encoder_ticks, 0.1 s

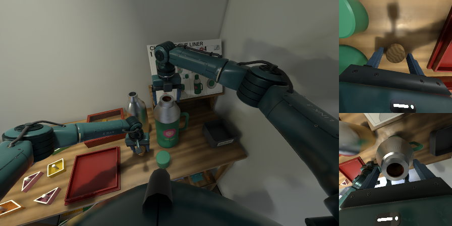R joints 86 6 -84 57 84 -93 -136, 564 -22 307, 0 -1 -100, 11 -99 1, 92. L joints 64 24 -102 72 -107 63 -125, 475 127 43, 0 -1 -100, 0 100 -1, 64. Torso joints 508. Base. Camera 110 -5 678, 71 -4 -70, -6 -100 0
3030,2112,1087,2693,3004,992,503,92,2779,2318,893,2872,829,2761,629,64,508,0,0,2048

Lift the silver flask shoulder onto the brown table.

3020,2113,1107,2695,2987,982,814,92,2779,2318,893,2872,828,2760,630,64,508,0,0,2048
